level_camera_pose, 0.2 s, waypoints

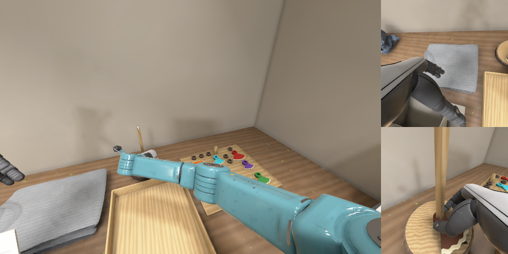R -221 479 535, -42 79 45, 71 -2 70, 13, tips 16 27 124, 15 66 125, 6 45 63. L -389 246 226, 50 86 -2, 78 -47 -41, 96, tips 15 12 123, 21 -106 124, 4 -106 125. Base. Head -36 28. Camera 530, 0 47 88, 100 0 0
R445620384458579545571498570013t500500500i500500500m500500500 L403561307550586498578453459096t500500500i500500500m500500500 B500500500 E500500

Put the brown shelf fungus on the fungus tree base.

R445621384458579545571498570014t500499500i500501500
